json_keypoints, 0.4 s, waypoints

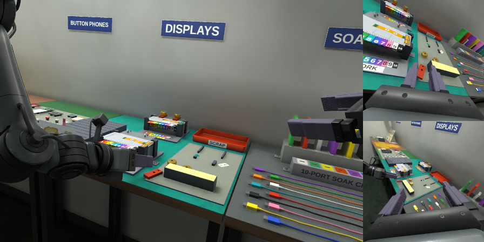R 173 -89 249, 69 68 -26, 72 -58 38, 94. L 237 260 53, 88 -34 -33, -24 -92 30, 31. Base. Camera -270 28 316, 93 26 -25, 29 -95 10
{"right": {"points": [90.7, -170.2, 281.0, 131.9, -55.6, 227.8, 214.1, -121.7, 271.2]}, "left": {"points": [130.8, 300.6, 92.4, 230.4, 236.5, 60.4, 242.6, 283.6, 45.0]}, "base": [0.0, 0.0, 0.000]}

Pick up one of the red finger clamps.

{"right": {"points": [90.9, -170.3, 281.2, 132.1, -55.8, 228.0, 214.2, -121.8, 271.4]}, "left": {"points": [119.4, 302.8, 51.4, 218.8, 231.8, 40.6, 239.1, 278.5, 40.7]}}
